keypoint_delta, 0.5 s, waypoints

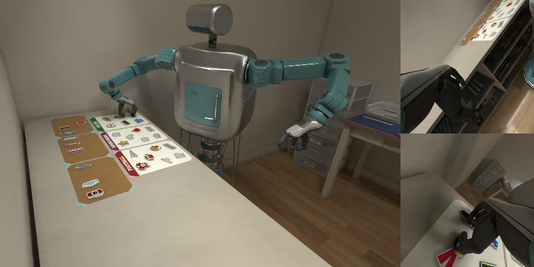R -395 532 1356, 0 100 0, 84 0 54, 20, tips 17 22 107, 17 72 108, 6 43 74. L 358 403 768, 0 100 0, 95 0 33, 28, tips 16 -17 107, 16 -76 107, 6 -44 75. Base. Camera 535, 3 41 91, 100 -7 0

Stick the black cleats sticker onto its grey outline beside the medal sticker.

R498497503499500503499500503t500500500i500499500m500500500 L500500500504500501496500498t500500499i500500500m500500500 B500500500
